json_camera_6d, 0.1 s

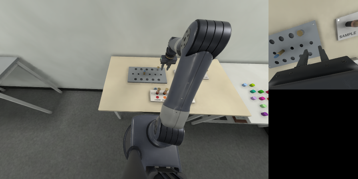R 257 -176 756, 0 51 86, 100 3 -2, 37. Base. Camera 664, 0 -50 -87
{"arm": {"position": [0.257, -0.176, 0.756], "rotation": [0.036, -0.862, 0.506, 0.999, 0.029, -0.022], "gripper": 0.037}, "base": [0.000, 0.000, 0.000]}

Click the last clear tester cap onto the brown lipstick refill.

{"arm": {"position": [0.235, -0.207, 0.791], "rotation": [0.036, -0.866, 0.499, 0.999, 0.030, -0.020], "gripper": 0.037}, "base": [0.000, 0.000, 0.000]}
